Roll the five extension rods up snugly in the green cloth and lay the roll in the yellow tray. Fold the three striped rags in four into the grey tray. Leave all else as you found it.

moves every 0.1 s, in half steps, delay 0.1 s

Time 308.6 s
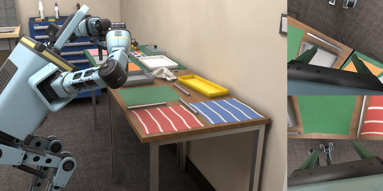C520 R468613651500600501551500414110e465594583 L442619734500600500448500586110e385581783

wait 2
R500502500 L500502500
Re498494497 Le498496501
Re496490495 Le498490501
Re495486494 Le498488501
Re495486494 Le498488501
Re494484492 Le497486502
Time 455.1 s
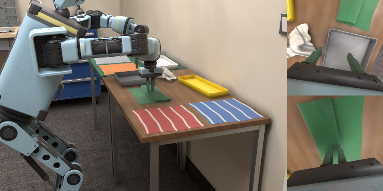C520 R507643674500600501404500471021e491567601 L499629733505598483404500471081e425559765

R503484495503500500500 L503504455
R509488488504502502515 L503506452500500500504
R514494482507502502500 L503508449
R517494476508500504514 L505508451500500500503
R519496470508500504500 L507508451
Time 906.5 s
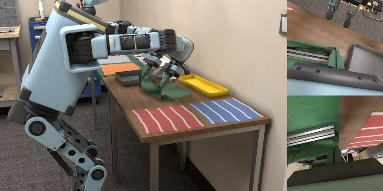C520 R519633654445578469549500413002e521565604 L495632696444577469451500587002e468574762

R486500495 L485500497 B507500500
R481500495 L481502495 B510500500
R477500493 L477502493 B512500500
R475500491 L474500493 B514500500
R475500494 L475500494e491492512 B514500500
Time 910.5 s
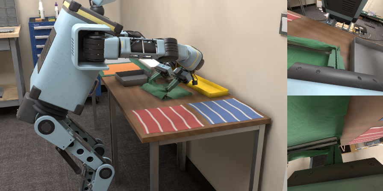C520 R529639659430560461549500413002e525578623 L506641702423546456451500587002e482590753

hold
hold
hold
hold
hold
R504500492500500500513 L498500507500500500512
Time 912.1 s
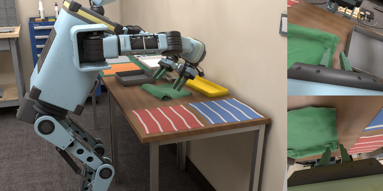C520 R540637661450582472549500413030e529568615 L515638711436569464451500587030e481580758

R517492512509500483500e503470490 L511492504509500485500
R511492511507500487500 L507494502506500488500
R508494507505500491503 L504496502505500491503
R504498505503500495500
hold
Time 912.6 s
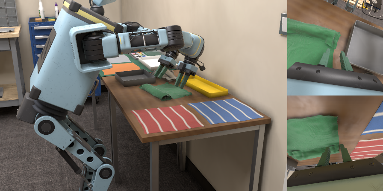C520 R543636663459588477549500413033e529563613 L517637712444576469451500587033e480576760

R500500500 L500500500
hold
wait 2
R504500502502502496500 L505502503503498495500
R509502505504502492500 L512502506506498488500
R517502509506502488500 L517504509509496483500
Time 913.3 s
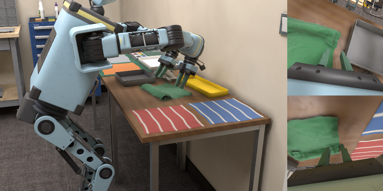C520 R544636664461590479549500413033e529562612 L518637712447579470451500587033e480575761

R521504511508504484500 L523506510513494477500
R525506513510506480500 L527506512516494475500
R530510515511506479500 L529508511518494471500
R530512515511506479500 L531510511517494469500
R530512515511506479500 L533510512517494469500
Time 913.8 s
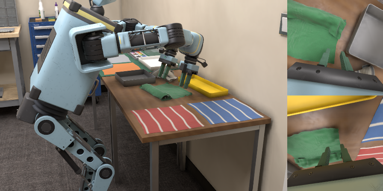C520 R551638667477597488544500410033e530560609 L525639715469593480446500584033e477571764

R531514517510506477500 L531512511518492471500e495476507
R531516517510506477500 L530514509519492470500e497480505
R528520513510506480500 L527520509517494474500e502488499
R525524513508508484500 L525526506517496476500e503496495
R520522512507506487500 L521522504514496482500
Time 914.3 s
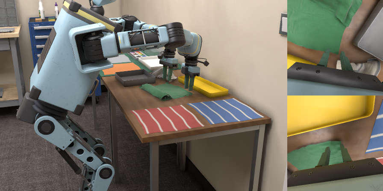C520 R559643672495600498539500408033e530560609 L533644718494600496441500581033e477567765

R513520507504504489500 L511518501509498488500
R507510502 L507508502504498492500
L503502500
hold
hold
R501506502 L502506499
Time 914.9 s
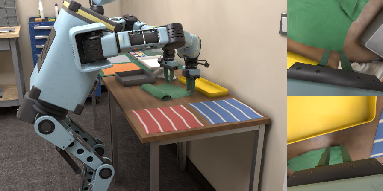C520 R561645673500600500537500407033e530560609 L535646718501600500440501580033e477567765

R503512500502500499500 L502512499501502502500
R503516500 L500516497
R503514498 L502512499
L502508499
R500502500500500500497 L502502499500500500497
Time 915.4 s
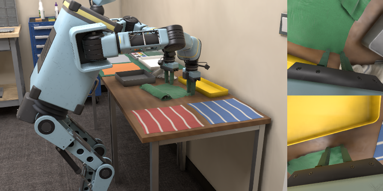C520 R561648672500600500537500407033e530563609 L535649718500600500441500580033e478569764

L500500500500500500509
L500500500
R500500500500500500496
R500500500500500500509
hold
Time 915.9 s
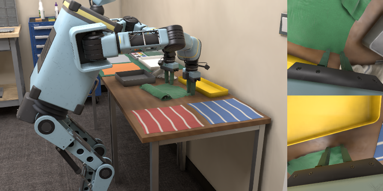C520 R561648673500600500537500407031e530563609 L535649718500600500441500580032e478569763

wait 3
L500502500
R500504500 L500504500
R500506500 L500506500
R500508500 L500506500
R500508503500500500494 L500508500500500500493
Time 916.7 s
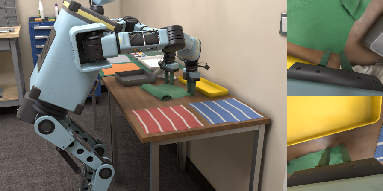C520 R561649673500600500537500407032e530563609 L535650718500600500441500580032e478570763

L500508497
R498508504500500500495 L502508496501500502490
R498508504 L503508495
R498508504500498500494 L502508496500500500493
R497506505 L503508498
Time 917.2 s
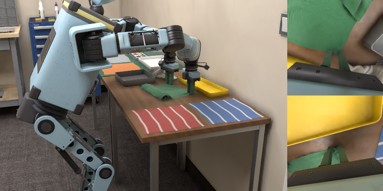C520 R561649673501600501537500407016e530563610 L536650717500600501441499581016e479570762

R498506504498500501495 L502506499500500500495
R499508506 L503506498
R498508504500500500497 L503506498500500500497
R497506505 L503508498
R498508504500500500495 L503508498498500501495
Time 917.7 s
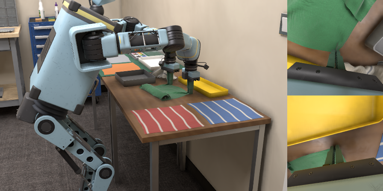C520 R561649675501600500537500407005e529563611 L536650716500600501441500581004e480570762

R498508504 L503506495
R498508504
hold
R498506501 L500508500
hold
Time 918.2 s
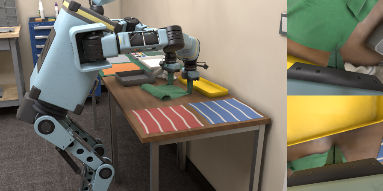C520 R560649675501600500537500407002e529563612 L537650715500600500441500581002e480570761

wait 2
R499506498500496500500 L500506500502504499500
R497502500500490500500 L500502500503508498500
R495494497502486499500 L497492500503514498500
R491482495502482496500 L493480498503516495500
R487462493505486491500 L488460494507512489500
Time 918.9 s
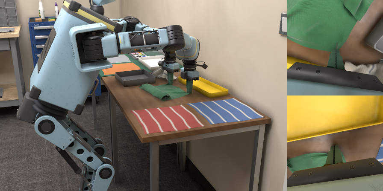C520 R559647675502600501546500411002e530561609 L536648715502600502448500585002e479568762

R483446491507492487500 L481444489509506485500
R476438486509498483500 L476436486509502483500
R469436483509500483500 L469436483509500483500
R465438482509500483500 L464442483509500483500
R460444478510500484500 L458448479510500484500
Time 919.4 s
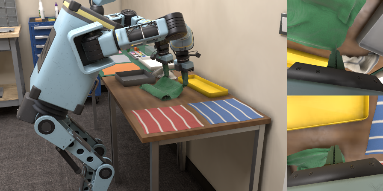C520 R552631671518598510549500413002e529545597 L529632711518598510450500587002e476557766

R455456475510500484500e481440459 L454456477510500484500
R451466473508500484500e482452464 L452464474510500484500e498466494
R449474474506500485500e491482459 L452474474509500485500e504470489
R453480476507500487500e497496457 L455480475507500487500e505476486
R461488480507500489500 L463490478505500491500
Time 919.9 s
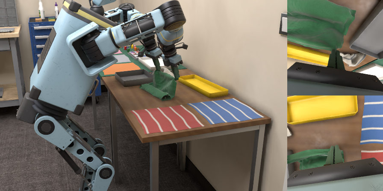C520 R540622664532593518549500413002e525536586 L517623705532593519450500587002e475549764

R470494485505498493500 L470496485505500493500
L484498492
R496500498500500500500
hold
hold
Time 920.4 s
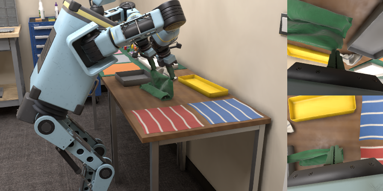C520 R536621662534592520549501413002e525535583 L513622702535591521450499587002e476548762

hold
hold
hold
R491502495 L491502495
R481502489498500501500 L480502490498502501500
R471504482497500502500 L469504483497502502500
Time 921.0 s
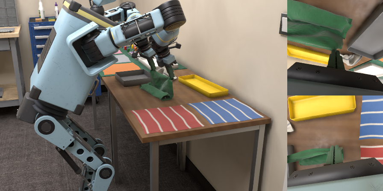C520 R534621661534592520549500413002e525535583 L511623701535592520451500587002e477548762

R464506480495500504500 L461508480497502505500
R454512477495500507500 L453514476496502508500
R449518474495500509500e499498496 L450518475495500509500
R451524473495500509500 L452524474495500509500
R456530476 L456530476496500508500e516518482
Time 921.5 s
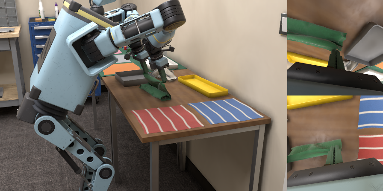C520 R522625655529595516549500413002e525535582 L499626695529594516451500587002e479551760

R461538480 L461538480e520518477
R466544483 L469544483500500500500
R477544487502500496500 L477544487501500494500
R487540493505498493500 L485540491504500492500
R492534496505498493500 L491534495504500492500
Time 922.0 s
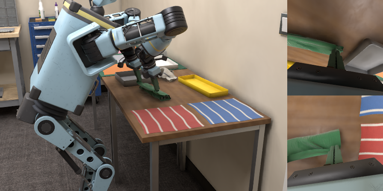C520 R515636651530594517549500413002e528543584 L492637691530594516451501587002e484558753

R496526498503500495500 L496526498503500495500
R497514500e503508510 L498514501
L500506500
R500500500
hold
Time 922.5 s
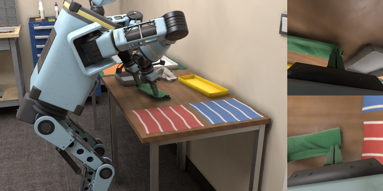C520 R514640650533593518549500413002e529546585 L491641691533593518451500587002e486561751

hold
R503506500497500505500 L501504502498500504500
R503512500493500511500 L504510502495500509500
R504518502491500517500 L505518503491500517500
R505522503487500523500 L507522502487502523500
R508524504485500527500e505516503 L507522502485502527500
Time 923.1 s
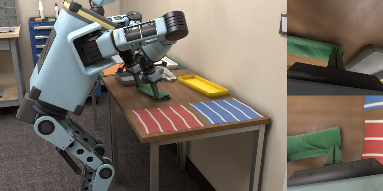C520 R515643651524596513549500413002e529546586 L492644691524596513451500587002e483563756

R507520502487500525500e506528498 L505520503485500527500
R504516502489500521500e506528501 L505516503489500521500
R501510502491500515500 L503510500491500515500
R504502502 L503502500
R501502502500500503500
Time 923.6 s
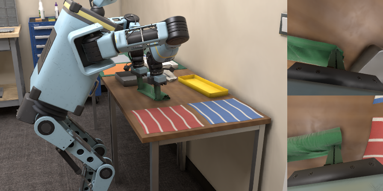C520 R516647651505600502549499413002e530551587 L493648691505600503451500587002e480566762

R500502500
hold
hold
hold
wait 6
R500500500500500500510 L500500500500500500510
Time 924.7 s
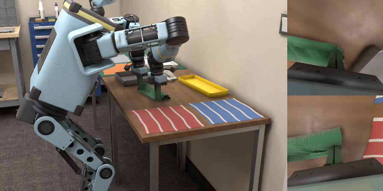C520 R516647651505600503549500413002e530551586 L493648692506600503451500587002e480566762

R500500497500500500507 L500502503501500502507
R503500495500500500505 L497502505501500502507
R503502495 L495502507
R503502495 L495502507
hold
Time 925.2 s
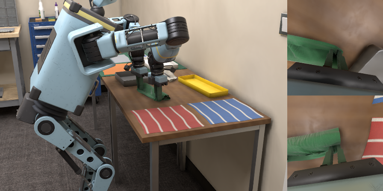C520 R517647650505600503549500413014e530551585 L493648693505600503451500587014e479566763

hold
hold
R496500498498500501497 L499500498498500504497
R489500496495500504500 L493500495497500505500
R482502494495498507500 L488502491496500508500e500498500
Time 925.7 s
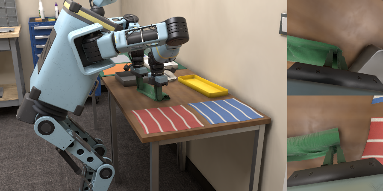C520 R516647650504600502549500413011e530551585 L492648693503600502451500587011e479567763

R479502493495500509500 L483502488495500509500
R478502492495500509500 L480502488495500509500
R477502490495500509500 L479502489495500509500
R483500491496500508500 L483500491496500508500
R488502491498500507500 L487502493497500505500
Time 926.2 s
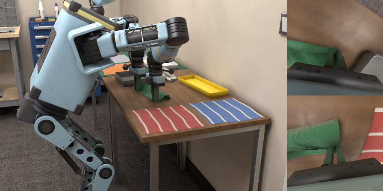C520 R511647648496600497550499413011e530552586 L487649690495600498451500587011e479568763

R493502495
hold
hold
hold
R499500498498500501500 L497500500500500503500
R498500497498500504500 L493500498498500504500
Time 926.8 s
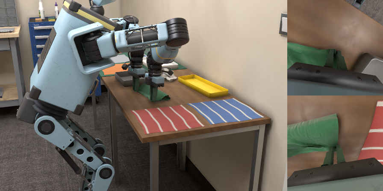C520 R510648647494600496550500413011e530553585 L486649689493600496451500587011e479569763

R492502493495500507500 L488500497497500505500
R487502490496502508500 L481500495496500508500
R481500482495502509500 L472500494495500509500
R478496479495500509506 L469498493495500509506
R485490484 L479490496
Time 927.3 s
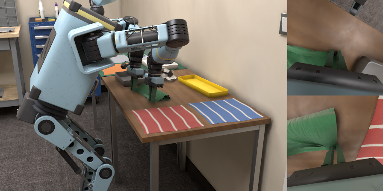C520 R506648644487599492549499413011e530554584 L481649688487599493451500587011e477570765

R495482494498500504510 L492480499498500504508
R503472500 L504472502
R507468505502500499508 L510468503502500499508
R512470509502500496500e494474499 L517470505503500495500e502470499
R515474513502500493506 L519476505503500495506
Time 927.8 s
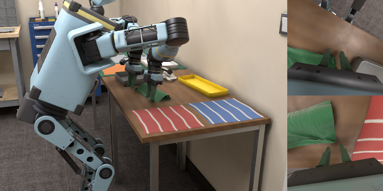C520 R506641643486599492549500413031e529549582 L481642688486599492451500587032e477566765

R519480518502500493500 L523480507503500495500
R519484518503500495503 L525482506503500495503
R517488515 L524488504502500496500
R513492513503500498500 L517494502500500497500
R507496509 L508496501
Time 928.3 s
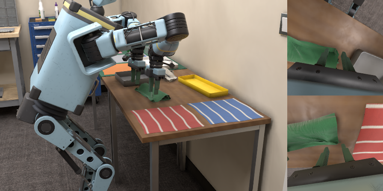C520 R511637647490599494549500413040e529547583 L486638689490599495451500587041e477562765

hold
hold
hold
R502500499500506500500 L501500504500494500500
R503498498498512501503 L501500507500488500503
R504496499498520501500 L502498509500480500500
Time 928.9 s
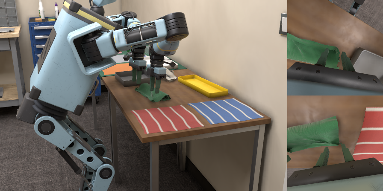C520 R511636648490599495547500412040e529547583 L487637690490599494448500586041e476562766

R507496499500526500500 L501496512500474500503
R507496499500530500500 L503496513498470501500
R508496501498534501503 L504496515498466501500
R508496501498536501500e498492494 L504496515498464501500e484494518
R508496501501534502500 L504496515500466500504
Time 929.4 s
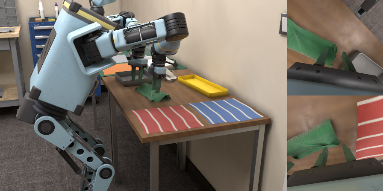C520 R513635648488599497522500402046e528546581 L488637693492599491427500569044e472562770

R508496501501534502500 L505496513500466500500
R510498503498534501504 L507498509498466501500
R509498505498534501500 L507498509498466501500
R509500505498534501500 L509498508498466501504
R510500503501536502500e498496497 L509498505498464501500
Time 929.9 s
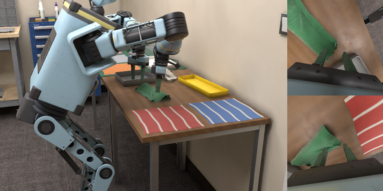C520 R516634648487599501490499401050e528546579 L490636696494599488409500543052e468562774

R510500503501536502503 L510500503498464501500
R511498504501534502500 L510500503500466500500
R512500506500534500500 L512500503499466498503
R513500507500534500500 L512500503499466498500e495498504
R513500510501534502503 L512502503497466500500e495498504
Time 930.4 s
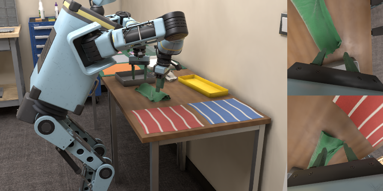C520 R519634650487599506458500409053e527545578 L492636697499599486401500511055e467562775

R514502512501534502500 L514502502497466500500e497498502
R514502512501534502500 L514502502498466501503
R513502513501536502500 L516500500500464500500
R511504514501536502503 L514502499499464498500
R508504514500534500500e500492513 L514502499497466500500
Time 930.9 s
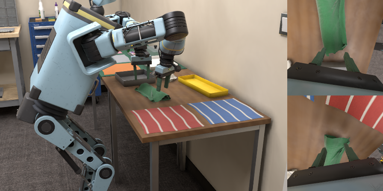C520 R522635653488599511431500428059e528545579 L496636698503599485402500478058e467563776

R507502515500534500500e498486514 L514504499497466500503
R504502515500532500500 L513504500497468500500
R501506514501526502500 L510506497500474500500
R497516512501516502500 L509514493500482500500
R494524512500508500500 L510522490
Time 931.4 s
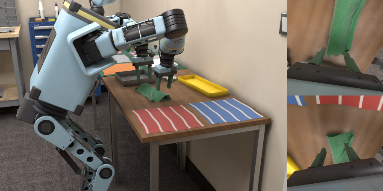C520 R523636657491598515414499449059e528544582 L500637697508599485412500452061e468565775

R496516508 L505516493
R498504504 L500506497
hold
hold
hold
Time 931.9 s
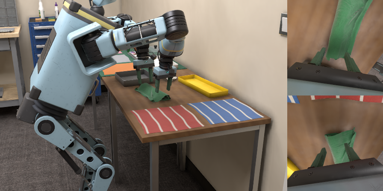C520 R522639658491599515413499451059e528545584 L500640696508599485413500451061e469566774

R500506500 L500506500
R500510500 L500510500
R500512500 L500512500
R500512500 L500510500
R500512500 L500512500e502500499
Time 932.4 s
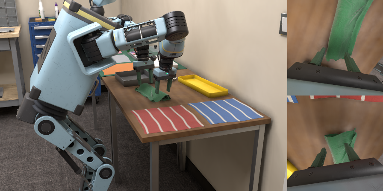C520 R522641658491599515413499451059e529546585 L500642696508599485413500451061e469568774

R500512500 L500512500
R500512500 L500512500
R500512500 L500512500
R500510500502500499500 L500512500
R500512500 L500512500499500498500
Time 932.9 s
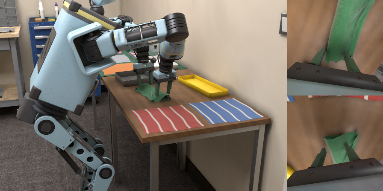C520 R522644658491598515413500451059e529548585 L500646696508599485413500451061e470569773

R499512498e503518495 L500510500
R500512500e503518495 L500510500
R500512500e503518495 L500512500
R500510500e503518498 L500510500
R501504502
